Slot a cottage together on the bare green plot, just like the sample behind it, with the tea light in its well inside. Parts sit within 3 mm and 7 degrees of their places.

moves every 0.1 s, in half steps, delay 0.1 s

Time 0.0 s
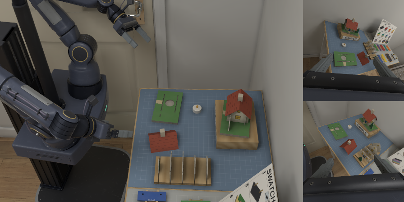C547 R456763468559567545575475439110e358699481 L475764580565548441458457420110e363712619

hold
B500496500
B501485500
B502469500
B503455500
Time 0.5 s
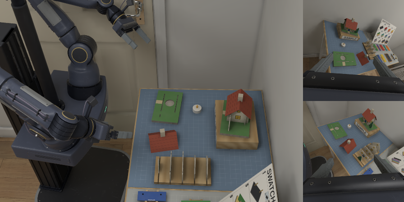C547 R456763465559567544575474439110e358699478 L475764577565548440459456420110e363712617

B504446501
B504441501
B504442500
B503445500
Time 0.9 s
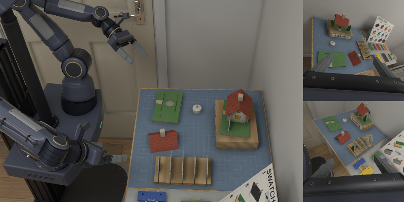C547 R452763441559567545575475439110e355699457 L471764553565548441459457420110e359712596

B503453500
B502464500
B502480500
hold
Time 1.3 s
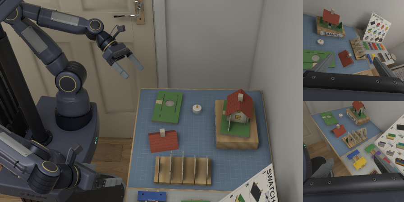C547 R449763423559567545575475439110e351699435 L468764535565548441459457420110e356712574

hold
hold
hold
hold
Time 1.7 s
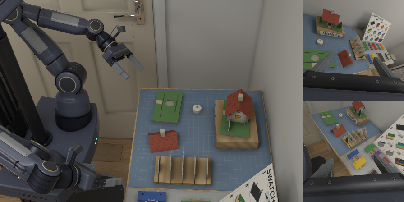C547 R450763423559567545575475439110e351699435 L468764535565548441459457420110e356712574

hold
hold
R512500519500500500460 L505488519
R526504540500500500460 L511476540
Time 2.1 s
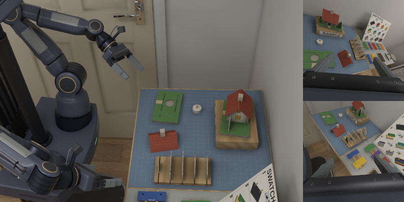C547 R450763424559567545575475439110e351699435 L469763536565548441459457420110e356712574

R543514565503500500460 L521474570
R554526580506500501460 L528476595
R559534589507498502473 L532482607
R560536590507498502500 L533484608
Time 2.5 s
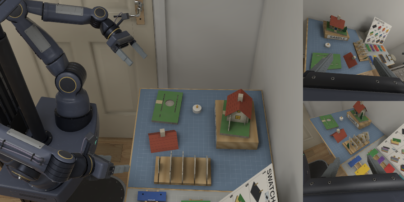C547 R461768440558566547575477438062e357699430 L474758555565548441459457420110e362708574

R557536590508498501500 L532488607e557480521
R558538591508500501500 L531488608
R557538587508500501500 L528492598
R559538589508500501500 L526496589
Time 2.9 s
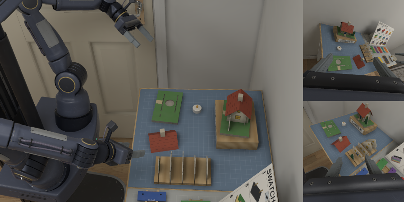C547 R472775456557565551576481438062e368698423 L479756574565548441459457420110e372705578

R559538589508498501500 L520504565
R559538589508498501500 L513512543
R557536587507500499500 L506508521
R559538589507500499500 L501502507
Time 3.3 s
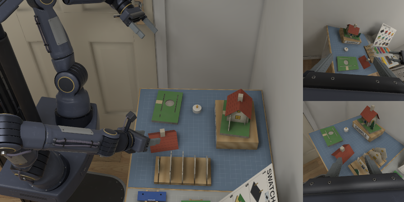C547 R484783475556563555577486438062e390700417 L483758587565548441459457420110e385701579

R556538588508498501500
R556538585508498501500
R556536585508500501500
R559538589508500501500
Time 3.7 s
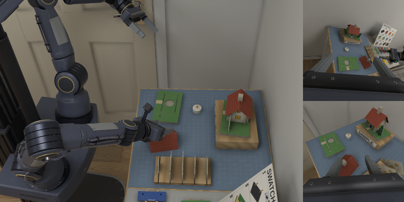C547 R498793496554560559578491438062e421711418 L484758587565548441459457420110e386701579

R557538587508500501500
R559540589508498501500
R555538584507498499500
R556540585507500499500
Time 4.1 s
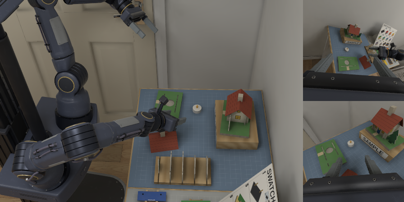C547 R509800513553558563579495438062e436720424 L484758587565548441459457420110e386701579

R556540585508500501500
R558542584508500501500
R553540578506500501500
R545538564503500500500
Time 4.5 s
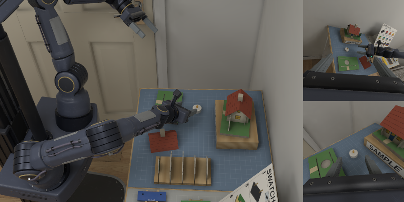C547 R521809531552555566579499438062e451733437 L484758587565548441459457420110e386701579

R534532550
R522528531502500499500
R511514514
hold
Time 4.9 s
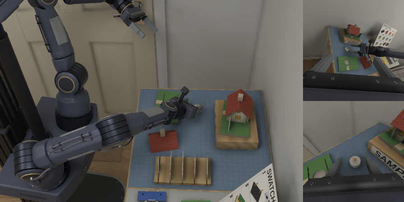C547 R527816540551554566579500439062e456741449 L484758587565548441459457420110e386701579

hold
hold
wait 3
R496498498 L495496496
hold
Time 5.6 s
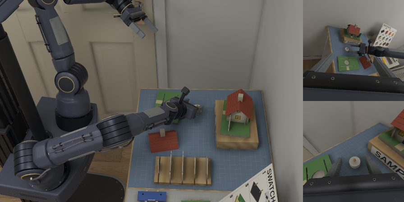C547 R528816540552554566579500439062e456742450 L484758587565548441459457420110e386701579

L496498498
hold
hold
R505512504
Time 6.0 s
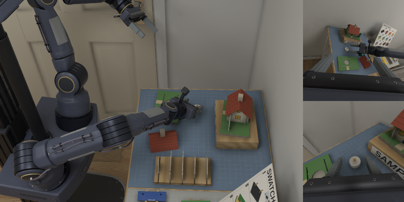C547 R527816540552554566579500439062e456742449 L483758587565548441459457420110e385701579

R511526511
R514536515
R513532513502500499500
R509524508
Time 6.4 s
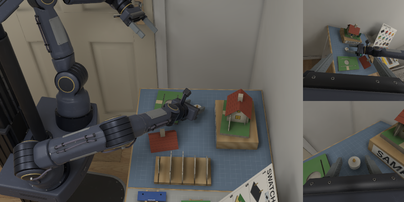C547 R530821542551554566579500439062e458747452 L483758587565548441459457420110e385701579

R504514502
R498504501
hold
hold
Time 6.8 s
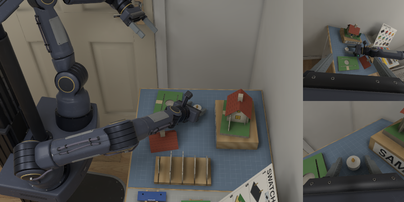C547 R531825544552554567579500439062e460752452 L483758587565548441459457420110e385701579

R499500498500500500460
R499500498500500500460
R497498500500500500460
hold
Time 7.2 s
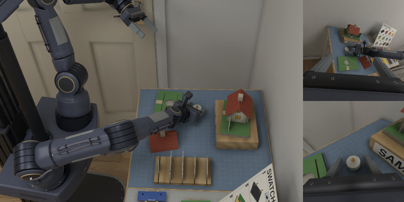C547 R531825544552554567579500439061e460752452 L483758587565548441459457420110e385701579

hold
R499498498500500500460
R499498498500500500490
R499498498500500500490
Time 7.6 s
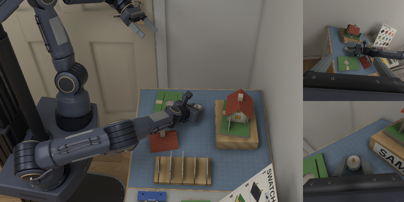C547 R531825544552554567579500439036e460752452 L483758587565548441459457420110e385701579

R499498498500500500490
hold
hold
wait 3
R496484498
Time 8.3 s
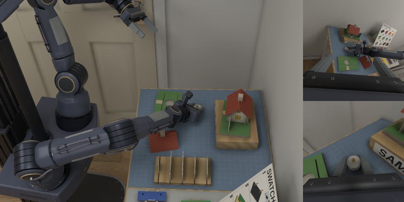C547 R531825544552554567579500439036e460751453 L483758587565548441459457420110e385701579

R493470501
R469462509498500501500
R440466521495502504500
R417474527492504506500
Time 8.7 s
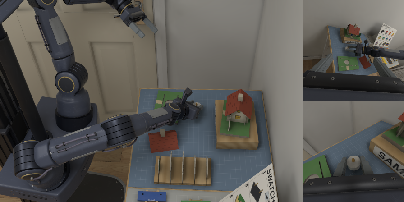C547 R529821545551554566579500439036e458746454 L483758587565548441459457420110e385701579

R408488531491504507500e470446530
R409496530491504507500
R420502524492504506500
R441510518494504505500
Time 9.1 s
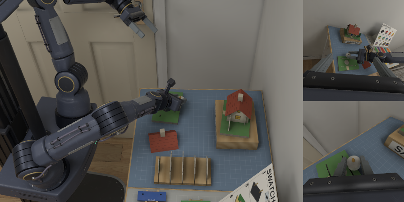C547 R511817551551561561577500436036e453736458 L483757587565548441459457420110e385701579

R461516512
R479514506
hold
hold
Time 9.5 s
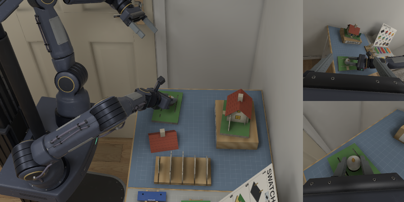C547 R502820554550564559576500435036e452735461 L483758587565548441459457420110e386701579

hold
R499504498
R497508500
R497508500
